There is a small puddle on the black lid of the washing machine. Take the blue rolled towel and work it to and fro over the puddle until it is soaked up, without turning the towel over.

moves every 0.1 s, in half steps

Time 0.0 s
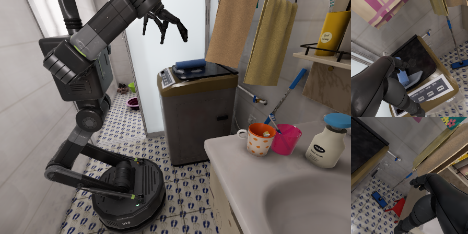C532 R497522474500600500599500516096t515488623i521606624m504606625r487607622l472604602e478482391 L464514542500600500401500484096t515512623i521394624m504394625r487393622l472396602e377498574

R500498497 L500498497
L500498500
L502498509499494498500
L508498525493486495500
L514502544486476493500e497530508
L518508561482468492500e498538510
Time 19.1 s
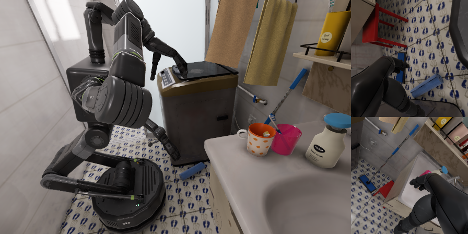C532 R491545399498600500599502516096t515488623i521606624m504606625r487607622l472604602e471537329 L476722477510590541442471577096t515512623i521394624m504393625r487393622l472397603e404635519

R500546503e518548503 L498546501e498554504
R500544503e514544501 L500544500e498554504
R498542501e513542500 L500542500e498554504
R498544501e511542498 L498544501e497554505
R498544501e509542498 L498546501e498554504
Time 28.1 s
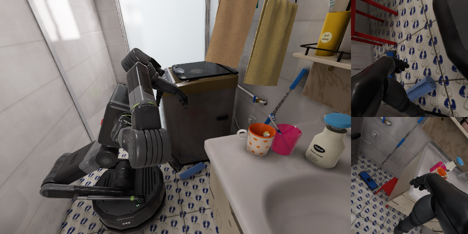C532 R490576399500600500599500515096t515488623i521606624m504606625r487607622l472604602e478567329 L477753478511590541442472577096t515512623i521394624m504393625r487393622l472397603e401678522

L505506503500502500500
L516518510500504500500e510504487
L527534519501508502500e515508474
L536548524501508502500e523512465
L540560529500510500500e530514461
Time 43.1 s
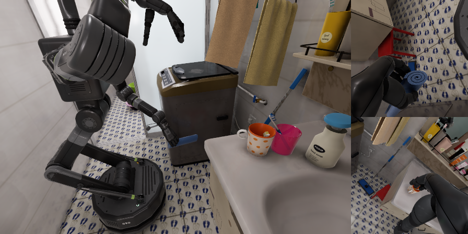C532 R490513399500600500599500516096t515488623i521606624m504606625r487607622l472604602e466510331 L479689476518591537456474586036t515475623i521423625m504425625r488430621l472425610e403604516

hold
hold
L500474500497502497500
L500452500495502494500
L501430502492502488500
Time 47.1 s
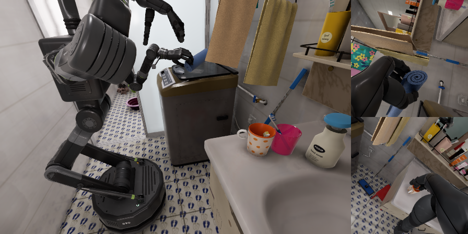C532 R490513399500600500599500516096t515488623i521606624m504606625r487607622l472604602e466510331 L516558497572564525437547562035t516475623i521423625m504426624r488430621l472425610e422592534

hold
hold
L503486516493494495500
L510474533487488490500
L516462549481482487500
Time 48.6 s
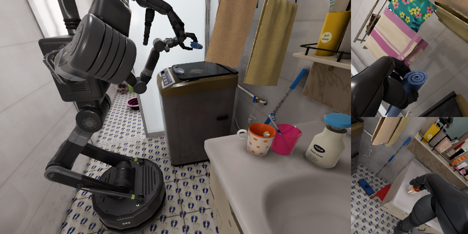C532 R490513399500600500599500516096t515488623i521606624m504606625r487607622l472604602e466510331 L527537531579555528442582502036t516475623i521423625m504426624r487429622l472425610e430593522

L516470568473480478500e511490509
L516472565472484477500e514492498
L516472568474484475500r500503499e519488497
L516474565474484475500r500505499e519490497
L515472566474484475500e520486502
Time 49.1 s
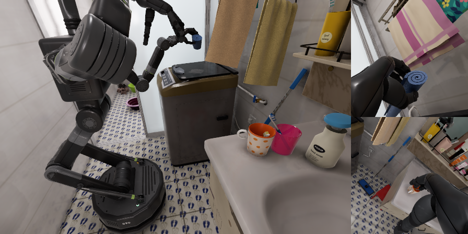C532 R490513399500600500599500516096t515488623i521606624m504606625r487607622l472604602e466510331 L533529550584545529463588470036t516475623i521423625m504426624r487430621l472425610e434590522

L516474568472484477500r500498500e521482506
L515476569472484477500e521480509
L515478566472484477500e522480510
L515478566474486475500r501503500e527480498
L515482566474484475500r501505499e530478492
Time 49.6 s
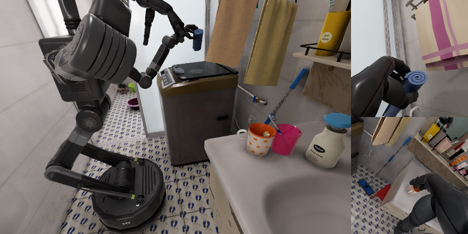C532 R490513400500600500599500516096t515488623i521606624m504606625r487607622l472604602e466510331 L537523567589535530486583445036t516475623i521423625m504426624r488429621l472425610e440585524

L515484564472484477500t501467488r500502500e530476495
L514488562472484477500r500498501e527474501
L515492561471486475500e525474505
L514498559472490474500e519476510
L514502559474494472500e518478508
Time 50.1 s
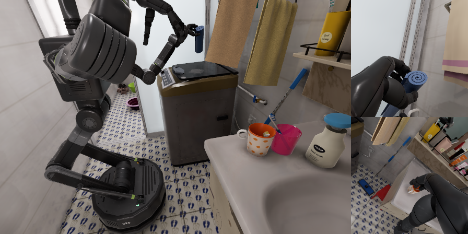C532 R490513400500600500599500516096t515488623i521606624m504606625r487607622l472604602e466510331 L542521583591524533510567426036t515475623i521424625m504426624r488428622l472425610e446579525

L514504562472496471500e518476511
L514506559472496471500e521474506
L514510559471496472500e523474502
L516512555471498472500e521472503
L514518556472498471500e523470502
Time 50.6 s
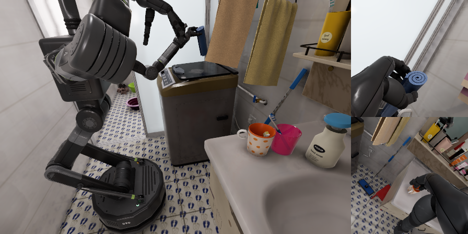C532 R490513400500600500599500516096t515488623i521606624m504606625r487607622l472604602e466510331 L547524598594509532526542413036t514475623i521424625m504426624r488428622l472425610e451572526

L513520555472498471500e521468503
L513524552472498471500e523466502
L513524552472496471500t504467488r500502499e524462503
L513526546475496474500
L513524539478498477500
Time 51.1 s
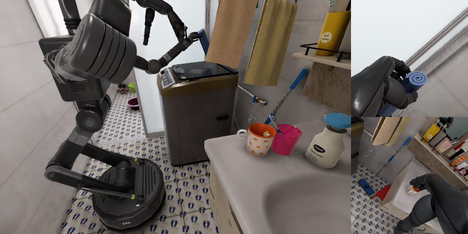C532 R490513400500600500599500516096t515488623i521606624m504606625r487607622l472604602e466510331 L551530612594493534534513407036t514475623i521424625m504426624r488428621l472425610e457564527

L508518530482500482500
L503512521485500486500r500503499
L499506511
hold
L497496500
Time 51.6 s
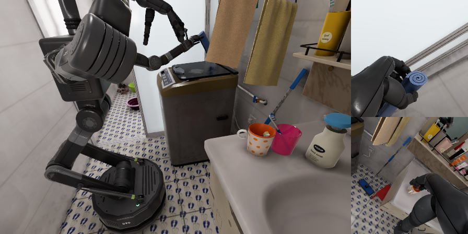C532 R490513400500600500599500516096t515488623i521606624m504606625r487607622l472604602e466510331 L552533617593488535535501406036t514476623i521424625m504426624r488429621l472425610e458560530

hold
hold
hold
hold
L496494498
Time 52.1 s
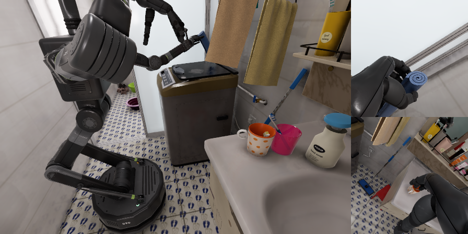C532 R490513400500600500599500516096t515488623i521606624m504606625r487607622l472604602e466510331 L552533617593488535535501406036t514476623i521424625m504426624r488429621l472425610e458559530

hold
hold
hold
L499510498
L502522499
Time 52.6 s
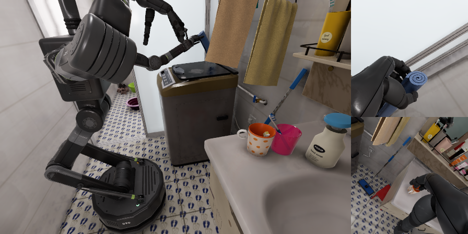C532 R490513400500600500599500516096t515488623i521606624m504606625r487607622l472604602e466510331 L552533617593488535535501406036t514476623i521424625m504426624r488429621l472425610e458560530

L499528498
L492522497500500500500
L481518493497500505500
L470514489495500512500
L461516486493498516500
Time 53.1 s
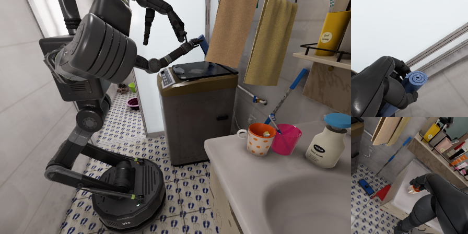C532 R490513400500600500599500516096t515488623i521606624m504606625r487607622l472604602e466510331 L551539616593491535535500406036t514476623i521424625m504426624r488429621l472425610e456565527

L457520484494498518500e474546488
L454526484493500519500t505467488i499523494r500501500e461550507
L456528485491500521500r500499501e456548516
L460530484491500521500t505464486i499526493m500513496r500503500e462540511
L463532484493502522500t505463486i498528492m500515496r500504499l500506500
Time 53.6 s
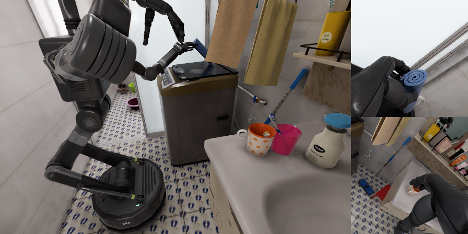C532 R490513400500600500599500516096t515488623i521606624m504606625r487607622l472604602e466510331 L539547612593510536536500407035t515475623i522424625m504427624r488430621l472425610e448576527

L464536483493502522500
L466536487491500521500r500503500
L470536489492500518500
L475530492493500516500
L485518495t504463485r500503500
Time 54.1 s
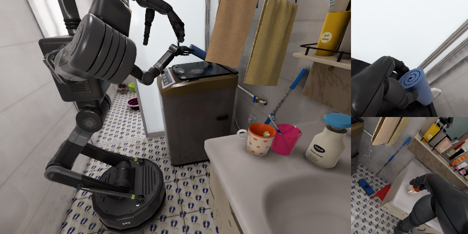C532 R490513400500600500599500516096t515488623i521606624m504606625r487607622l472604602e466510331 L531557608590527535536500407033t515475624i519425625m504428625r488435621l472431610e442582526

L493506498
Lr500499500
Lr500496501
hold
Li501527493r500501500
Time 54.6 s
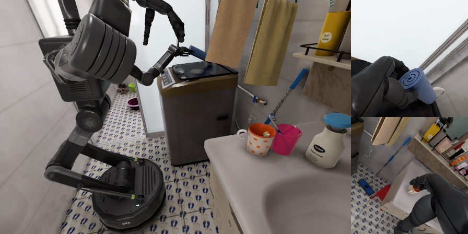C532 R490513400500600500599500516096t515488623i521606624m504606625r487607622l472604602e466510331 L530558608589528535536500407033t515475624i519425625m504429625r488433621l472431610e441583526

hold
L500500500
Lr500499500
hold
hold
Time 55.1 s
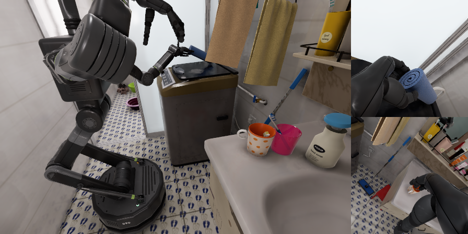C532 R490513400500600500599500516096t515488623i521606624m504606625r487607622l472604602e466510331 L530558608589528535536500407033t515475624i521425625m504429625r488435621l472431610e441583526

L493506498495502512500r500501500
L486516496491502523500
L482524494488500532500
L484528493486500536500t503462484r500499500
L484530493486500539500
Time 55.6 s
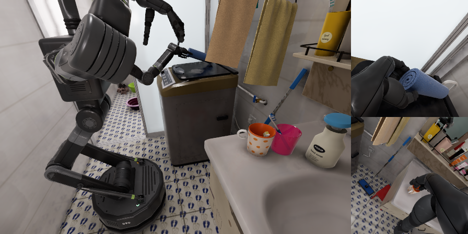C532 R490513400500600500599500516096t515488623i521606624m504606625r487607622l472604602e466510331 L527563607583547532536500407033t515475624i521425625m504429625r488435621l472431610e442582527

L485532495484500540500
L485532495484500540500r500502499
L486534496484500540500
L489536496485500541500r500504499
L490534498484500540500
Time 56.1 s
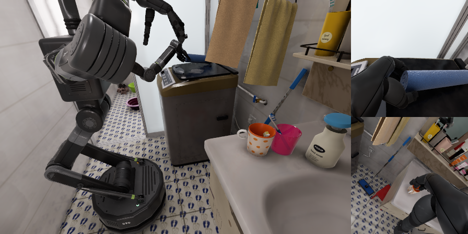C532 R490513400500600500599500516096t515488623i521606624m504606625r487607622l472604602e466510331 L523573605562575524536500407032t515475624i521427625m504429625r487433622l472431610e446576530

L492530499486500536500
L492526499488500532500
L494524500489500528500i500523493
L497518500493500522500
L497512500495500515500
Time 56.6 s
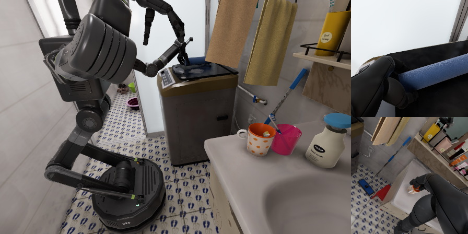C532 R490513400500600500599500516096t515488623i521606624m504606625r487607622l472604602e466510331 L522581605542590516535500406031t515475624i521428625m504429625r487431623l472431610e450570532

L499506498496500511500r501508497
L497502500
Li499522494r502509497
hold
hold
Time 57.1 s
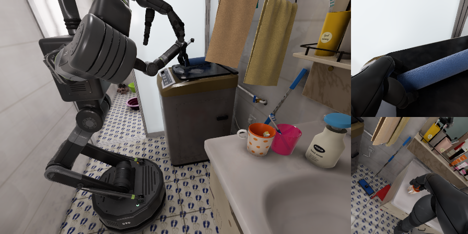C532 R490513400500600500599500516096t515488623i521606624m504606625r487607622l472604602e466510331 L521582605538591515535500406032t515475624i521428625m504429625r487432622l472431610e451569533

L497496497498506501500
L498498494500512503500e487510506
L498500494500516503500
L496502495498516501500r501506498
L496502495498512501500
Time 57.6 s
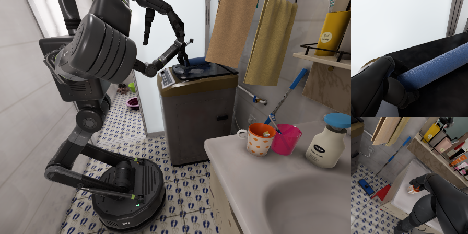C532 R490513400500600500599500516096t515488623i521606624m504606625r487607622l472604602e466510331 L521582604538592512528501404031t518475624i521428625m504430625r488434621l472431610e448571534

L497502497t499462484r500503499
hold
hold
hold
Lt498462484r501504498
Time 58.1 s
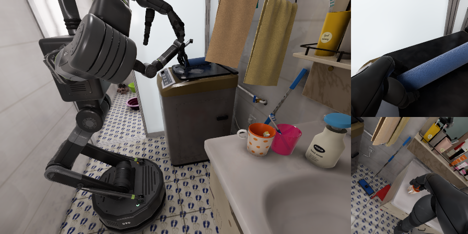C532 R490513400500600500599500516096t515488623i521606624m504606625r487607622l472604602e466510331 L521583604539592510524501403031t518475624i520428625m504430625r487434622l472431610e448572534

L499498498
hold
Lt497462484r501507498
hold
hold
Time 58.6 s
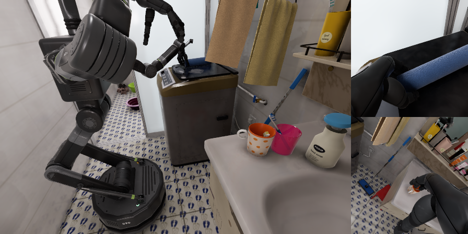C532 R490513400500600500599500516096t515488623i521606624m504606625r487607622l472604602e466510331 L521583603539592510524500403032t516476624i521428625m504430625r487433621l472431610e448572534

L499498498499500498500t499479494i500511498m500506498r501504499
Lt502500500i499500500m500501500r500501500
L499498498500500500500t502501500i500499500m500499500r500499500l500499500
L497496500t501500500i500498500m500499500l500498500
Lt501499500i500498500m500498500r500498500l500497500
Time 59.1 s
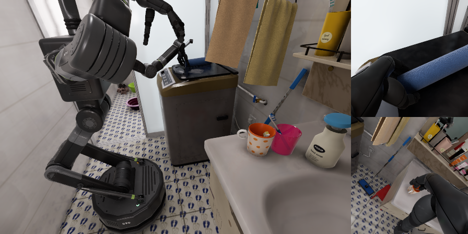C532 R490513400500600500599500516096t515488623i521606624m504606625r487607622l472604602e466510331 L521583603539591510524500403038t517480625i520425625m504428626r487432622l472430610e448572534

Lt500500499i500498500m500498499r500497500l500496500
Lt499508499i500492500m500492499r501492500l500489500
Lt498515499i500484500m500485499r501483500l500485500
Lt498518500i500482500m500482500r501482500l500484498
Lt499516500i500483500m500484500r500480499l500486496
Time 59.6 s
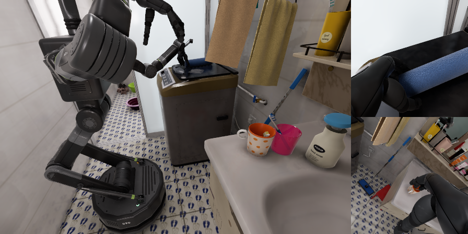C532 R490513400500600500599500516096t515488623i521606624m504606625r487607622l472604602e466510331 L521583603539592510524500403069t516494624i520408625m504411625r488415622l472412609e448572534

Lt500514500i500489500m500486500r499482500l500487495
Lt500513498i500494499m500487500r499484500l500488495
Lt500508499i500496499l500492496
Lm500496500
hold
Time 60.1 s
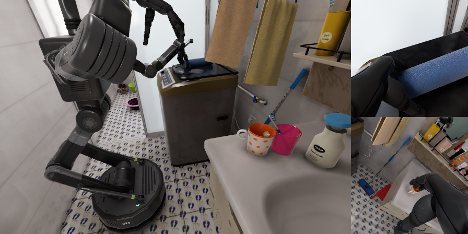C532 R490513400500600500599500516096t515488623i521606624m504606625r487607622l472604602e466510331 L521583603539592510524500403096t515512623i521396625m504394625r487394622l472397603e448572534

hold
hold
hold
L500492500
L506484500500500497500
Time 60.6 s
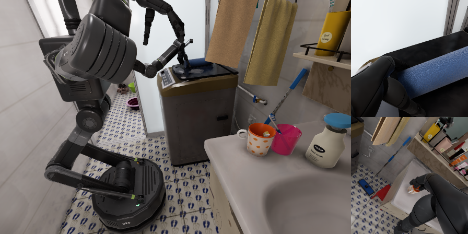C532 R490513400500600500599500516096t515488623i521606624m504606625r487607622l472604602e466510331 L521583603539592510524500403096t515512623i521394624m504394625r487393622l472398603e448572534

L518476506500500494500
L538472510503500492500
L551474514503500492500
L558480516502498490500
L554484517502498490500
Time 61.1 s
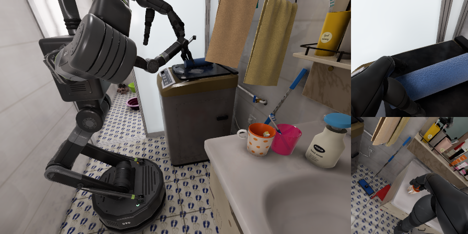C532 R490513400500600500599500516096t515488623i521606624m504606625r487607622l472604602e466510331 L531578606544589511525500403096t515512623i521394624m504394625r487393622l472398603e454562535

L544488515503498492500
L529492509502500493500
hold
hold
L497496500
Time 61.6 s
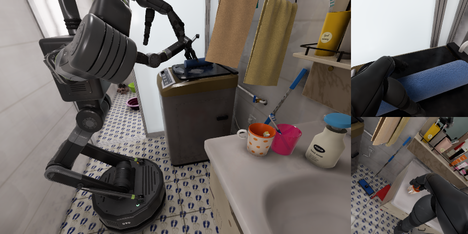C532 R490513400500600500599500516096t515488623i521606624m504606625r487607622l472604602e466510331 L538576608548587512525500403096t515512623i521394624m504394625r487393622l472398603e457556536

hold
L500498500t500498501i500503501m500503500r500503500l500503502
L503502500t500496501i500505501m500505500r500505500l500505503
L507504499500502500500t500495501m500505500r500505500
L507506499t500493501i500506500m500505500r500505500l500504502
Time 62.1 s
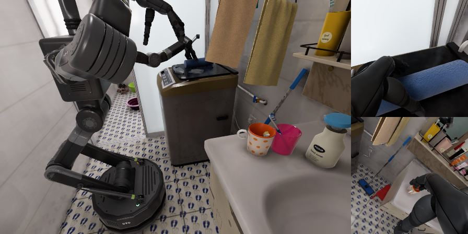C532 R490513400500600500599500516096t515488623i521606624m504606625r487607622l472604602e466510331 L539577609548587512525500403096t515510624i521399625m504397625r487398622l472402606e457555536

L506506500500502500500i500505500m500505500r500505500l500505502
L501504502i500505500m500505500r500505500
L498502501i501505500m500505500r500505500l500504501
L499500498i501505500m500505500r500505500l500506501
L499500498t500500499i500505500m500505500r500505500l500508501
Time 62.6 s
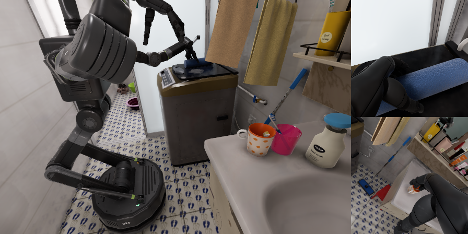C532 R490513400500600500599500516096t515488623i521606624m504606625r487607622l472604602e466510331 L540579609548587512524500403081t515503625i521408625m504406625r487406622l473411609e457554537

Lt500497499i500505500m500505500r500505500l500507501
Lt500496500i500505500m500505500r500505500l500499500
Lt499495500i500505500m500505500r500505500l500497500
Lt499500500i500505500m500505500r500505500l500498500
Li500505500m500505500r500505500
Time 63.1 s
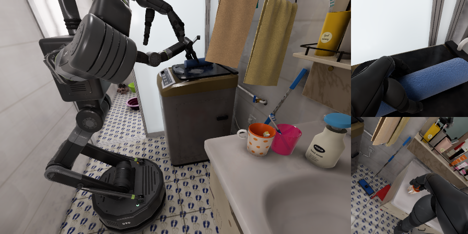C532 R490513400500600500599500516096t515488623i521606624m504606625r487607622l472604602e466510331 L540579609548587512524500403070t515499624i521416625m504414625r487414622l472413609e457554536

Lt500492501i500503500m500501500r500505500
Lt501472499i500510499m500504499r500503500l500501500
Lt503455494i499518498m500508499r500504500l500502500
Lt503453491i499522496m500511498r501506499
Lt502455490i499525496m500514498l500502500
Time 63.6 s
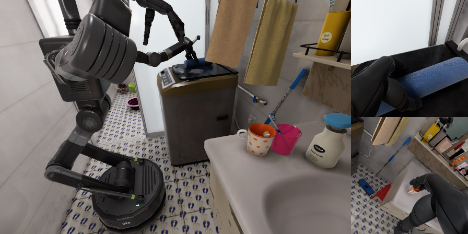C532 R490513400500600500599500516096t515488623i521606624m504606625r487607622l472604602e466510331 L540579609548587512524500403060t516491625i521417625m504415625r487416622l472415609e457554536

Lt502458489i500528494m500517497r501508499l500502500
L497494500i500529494m500517497r500508499l500502500
L496484498t501462490r500508499l500502500
L496470498t501464490r500507500l500502500
L499452498t502459486i499529492m501518496r500506500l500502500
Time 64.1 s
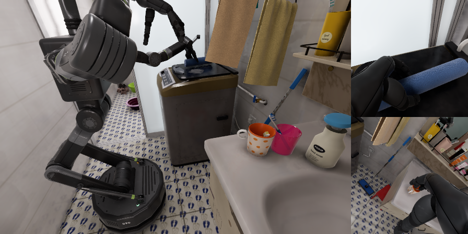C532 R490513400500600500599500516096t515488623i521606624m504606625r487607622l472604602e466510331 L540578609548587512524500403044t516483624i521425625m504423625r488423621l473418609e457553537

L499444498t503459485i499529491r500506500l500502500
L497458500m500516496r500507499l500502500
L497480500
Li500525492r500506499l500502500
hold
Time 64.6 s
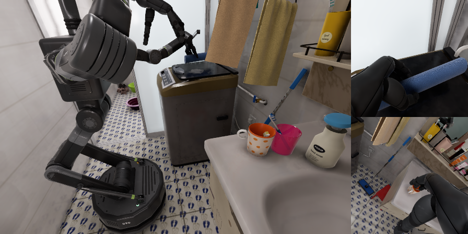C532 R490513400500600500599500516096t515488623i521606624m504606625r487607622l472604602e466510331 L540569609548587512524500403034t516479624i520430625m504429624r487430621l472421609e459550537

hold
L498488470500502500500m501511497r500505500l500502500
L497480442500506500500
L500480411500508500500
L498486399502508499500t502463486r501506499l500502500
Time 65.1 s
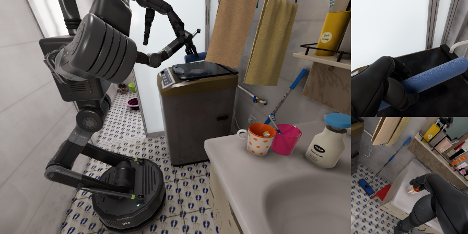C532 R490513400500600500599500516096t515488623i521606624m504606625r487607622l472604602e466510331 L540567599549587510521500402033t516479624i521431625m504430625r487431622l472424609e459556532

L497494389500508500500e492554457
L497498389500508500500e483546477
L499502391500508500500r500506498l500502500e481538487
L500508392500508500500e482534489
L500514392498510501500e487534479
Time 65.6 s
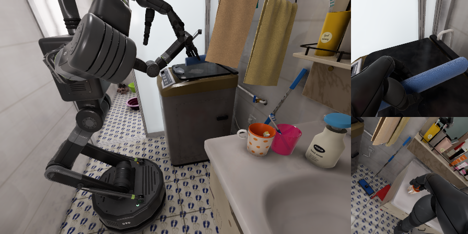C532 R490513400500600500599500516096t515488623i521606624m504606625r487607622l472604602e466510331 L540567571550586508514501401033t516479624i521431625m504430625r487431621l472427609e455568525

L500518392498510501500l500502500e491534465
L499524401497508500500e490534458
L498528415499506498500
L498536439500506500500l500502500
L499540462500506500500
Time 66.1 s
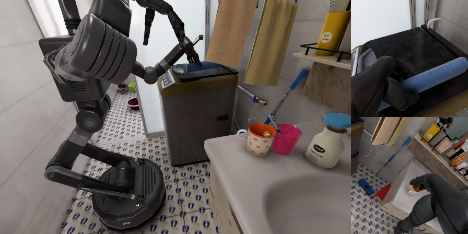C532 R490513399500600500599500516096t515488623i521606624m504606625r487607622l472604602e466510331 L541574549550587504508501400033t516479624i521431625m504430625r487431621l472429609e452576516

L498534483
L497526497t501462486l500503500
L498512501
hold
Ll500503500
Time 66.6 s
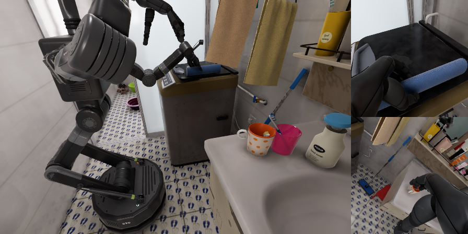C532 R490513399500600500599500516096t515488623i521606624m504606625r487607622l472604602e466510331 L541579546550587504506500400033t516479624i521431625m504431625r487432621l472432609e450579515

hold
hold
Ll501500500
hold
L497502503
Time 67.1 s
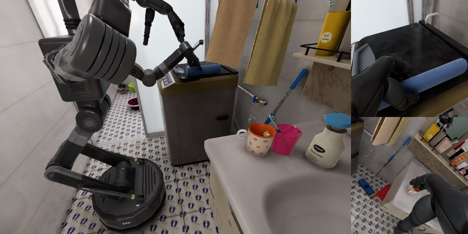C532 R490513399500600500599500516096t515488623i521606624m504606625r487607622l472604602e466510331 L541580546550587504506500400033t516479624i521432625m504431625r487432621l473432610e450579515

L496502514l500502499e496498520
L497502527e493494538
L495502541e492490549
L495500544e493490541
L496500548e493492532
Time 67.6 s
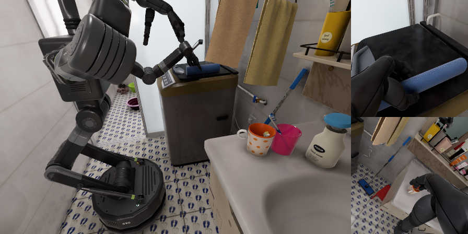C532 R490513399500600500599500516096t515488623i521606624m504606625r487607622l472604602e466510331 L540580553550587503506500400033t516479624i521432625m504431624r487432621l472433609e449577523

L498500549
L496500554
L493500556
L488500560
L481500561
